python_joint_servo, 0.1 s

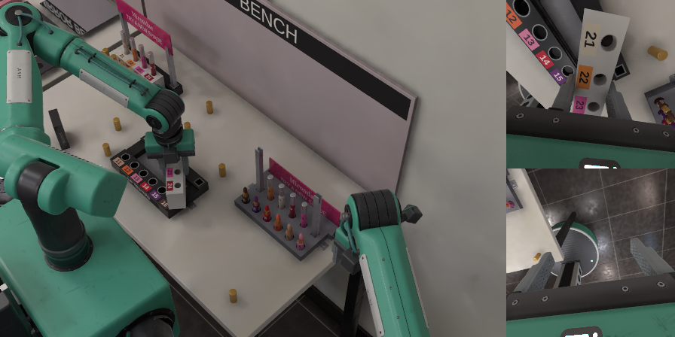R joints 109 63 -86 120 -72 103 -120, 460 -294 282, 0 0 -100, 0 -100 0, 110. L joints 113 62 -122 133 90 -74 123, 415 272 93, 0 0 -100, 82 -58 0, 40. Torso joints 563. Camera -82 -697 1434, 38 50 -78, 78 -63 -3
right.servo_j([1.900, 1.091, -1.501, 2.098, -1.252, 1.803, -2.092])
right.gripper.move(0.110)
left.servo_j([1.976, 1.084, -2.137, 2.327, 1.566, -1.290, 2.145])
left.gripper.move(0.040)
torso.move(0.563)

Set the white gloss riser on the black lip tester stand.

right.servo_j([1.901, 1.091, -1.500, 2.098, -1.251, 1.804, -2.091])
left.servo_j([1.988, 1.141, -2.139, 2.321, 1.569, -1.315, 2.252])
left.gripper.move(0.000)
